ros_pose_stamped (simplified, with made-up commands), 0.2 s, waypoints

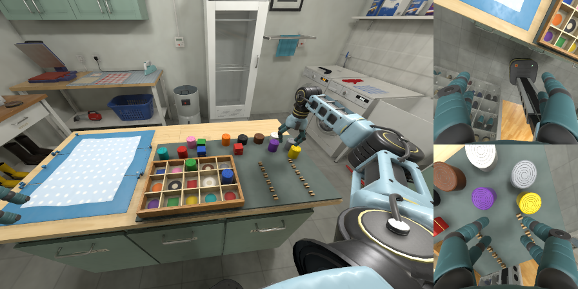R 457 -592 135, 0 1 -100, -74 -68 -1, 52, tips 19 -34 131, 19 34 131, -19 34 131, -19 -34 131. L 383 285 339, 0 0 -100, 0 -100 0, 112, tips 19 66 131, 19 -66 131, -19 -66 131, -19 66 131. Base. Head -26 41. Camera 128 -39 581, 67 -33 -66, -45 -90 0
right_pose: {position: {x: 0.4570, y: -0.5919, z: 0.1353}, orientation: {x: -0.915, y: 0.403, z: 0.002, w: 0.005}}
right_gripper: {position: 0.0522}
right_thumb: {thumb_x: 0.0186, thumb_y: -0.0344, thumb_z: 0.1312}
right_index: {index_x: 0.0186, index_y: 0.0340, index_z: 0.1305}
right_middle: {middle_x: -0.0186, middle_y: 0.0338, middle_z: 0.1315}
right_ring: {ring_x: -0.0186, ring_y: -0.0338, ring_z: 0.1307}
left_pose: {position: {x: 0.3827, y: 0.2850, z: 0.3392}, orientation: {x: 1.000, y: 0.001, z: -0.001, w: 0.000}}
left_gripper: {position: 0.1117}
left_thumb: {thumb_x: 0.0186, thumb_y: 0.0661, thumb_z: 0.1310}
left_index: {index_x: 0.0186, index_y: -0.0661, index_z: 0.1311}
left_middle: {middle_x: -0.0186, middle_y: -0.0661, middle_z: 0.1311}
left_ring: {ring_x: -0.0186, ring_y: 0.0661, ring_z: 0.1310}
base: {forward: 0.0000, left: 0.0000, turn_left: 0.000}
head: {pan: -0.462, tilt: 0.719}

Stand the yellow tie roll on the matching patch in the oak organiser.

right_pose: {position: {x: 0.4413, y: -0.6472, z: 0.1103}, orientation: {x: -0.906, y: 0.423, z: -0.002, w: 0.001}}
right_gripper: {position: 0.0527}
right_index: {index_x: 0.0186, index_y: 0.0347, index_z: 0.1305}
right_middle: {middle_x: -0.0186, middle_y: 0.0337, middle_z: 0.1315}
right_ring: {ring_x: -0.0186, ring_y: -0.0338, ring_z: 0.1308}
left_pose: {position: {x: 0.3828, y: 0.2848, z: 0.3392}, orientation: {x: 1.000, y: 0.001, z: -0.001, w: 0.001}}
base: {forward: 0.0000, left: -0.0001, turn_left: 0.000}
